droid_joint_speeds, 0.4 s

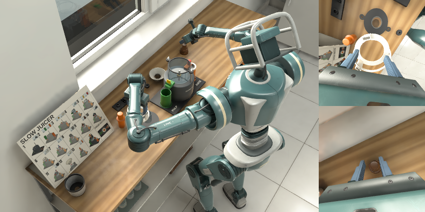R joints 76 18 -91 48 -120 42 37, 739 -166 878, 64 6 -76, 10 -99 1, 40. L joints 98 87 -96 119 -89 91 -30, 351 397 978, 0 0 -100, -88 -48 -1, 73. Torso joints 400. Base. Camera -565 865 2271, 53 -34 -78, -55 -84 0

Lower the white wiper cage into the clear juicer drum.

[0.00, 0.00, 0.00, -0.01, 0.00, 0.00, 0.00, 0.64, 0.31, -0.85, 0.04, -0.09, 0.34, 0.17, 1.50, 0.31, 0.002, 0.000, 0.000, 0.000]
